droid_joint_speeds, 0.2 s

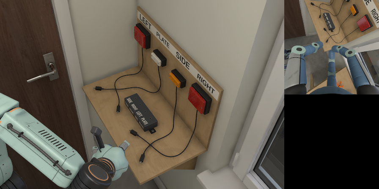R joints 58 -11 112 58 94 -24, 322 -120 310, 52 58 -63, 74 -67 -1, 18, tips 0 -34 147, 7 5 147, -7 5 147. Torso joints 164. Base. Camera 142 -612 1109, 31 60 -73, 89 -46 0

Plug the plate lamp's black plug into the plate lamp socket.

[0.01, -0.01, 0.01, 0.00, 0.00, 0.00, 0.88, 0.000, 0.000, 0.000, 0.000, 0.000, 0.000, 0.000, 0.000, 0.000, 0.000, 0.153, 0.013, 0.00]
